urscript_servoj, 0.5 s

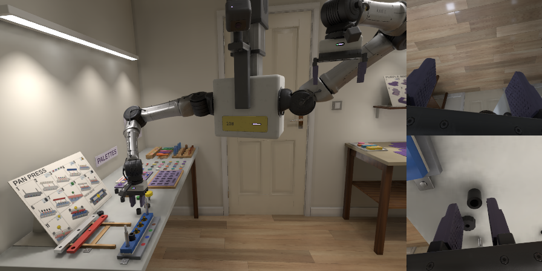R joints 62 78 -106 111 65 -54 22, 340 -443 835, 0 0 -100, 36 -93 0, 34. L joints -3 126 28 120 132 -90 41, 342 336 1348, 0 0 -100, 0 -100 0, 94. Torso joints 573. Base. Camera 1069 288 1333, -88 -44 -19, -44 90 -5
servoj([1.0854, 1.3543, -1.8414, 1.9385, 1.1393, -0.9338, 0.3777]) # right
rq_move(163) # right
servoj([-0.0513, 2.1924, 0.4955, 2.1011, 2.3102, -1.5707, 0.7090]) # left
rq_move(0) # left
set_torso([0.573])
set_base([0.000, 0.000, 0.0000])

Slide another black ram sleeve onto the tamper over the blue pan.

servoj([1.0318, 1.3019, -1.8527, 1.8666, 1.1128, -0.8719, 0.3900]) # right
set_base([0.000, 0.000, 0.0004])
